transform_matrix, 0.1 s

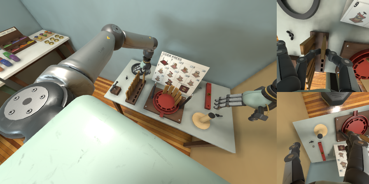R 497 -274 370, -1 0 -100, 0 100 0, 126, tips 0 -75 145, 23 74 147, 0 74 147, -23 74 147. L 658 308 158, -1 9 -100, 14 -99 -9, 6, tips 0 14 144, 23 -99 133, 0 -10 146, -23 -98 133. Base. Camera 116 36 798, 45 28 -85, 52 -85 0
right matrix: -1.000 -0.003 -0.008 0.497 -0.003 1.000 0.004 -0.274 0.008 0.004 -1.000 0.370; gripper: 0.126; thumb: 0.000 -0.075 0.145; index: 0.023 0.074 0.147; middle: 0.000 0.074 0.147; ring: -0.023 0.074 0.147
left matrix: 0.991 0.137 -0.006 0.658 0.137 -0.987 0.087 0.308 0.006 -0.087 -0.996 0.158; gripper: 0.006; thumb: 0.000 0.014 0.144; index: 0.023 -0.099 0.133; middle: 0.000 -0.010 0.146; ring: -0.023 -0.098 0.133
base: 0.000 0.000 0.000

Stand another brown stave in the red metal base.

right matrix: -1.000 -0.003 -0.008 0.497 -0.003 1.000 0.004 -0.275 0.008 0.004 -1.000 0.370
left matrix: 0.994 0.111 -0.005 0.654 0.111 -0.990 0.087 0.298 0.005 -0.087 -0.996 0.189; gripper: 0.000; thumb: 0.000 -0.010 0.131; index: 0.023 -0.093 0.138; middle: 0.000 0.026 0.123; ring: -0.023 -0.092 0.138
